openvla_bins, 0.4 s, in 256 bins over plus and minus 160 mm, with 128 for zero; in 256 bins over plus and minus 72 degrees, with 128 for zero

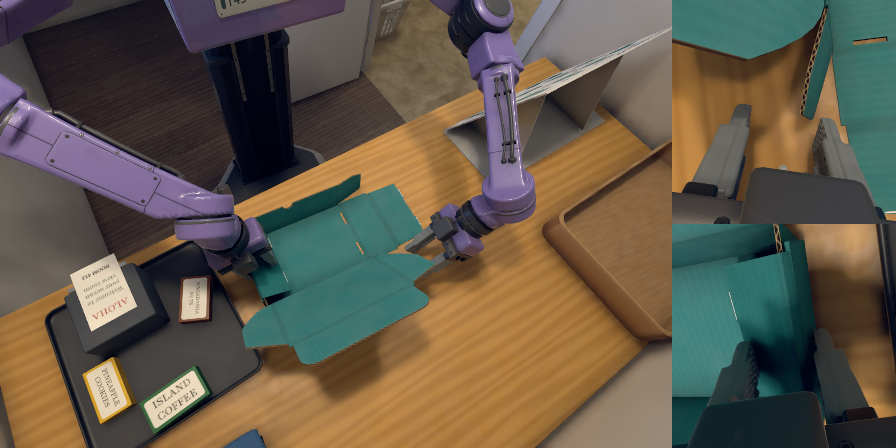R -148 77 682, 16 42 89, -88 46 -6, 43. L 165 71 717, -60 57 56, -22 -79 57, 49. Base. Camera 713, 7 -42 -90

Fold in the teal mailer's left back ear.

128 129 130 128 128 128 114 122 144 130 119 132 136 112 128 128 128
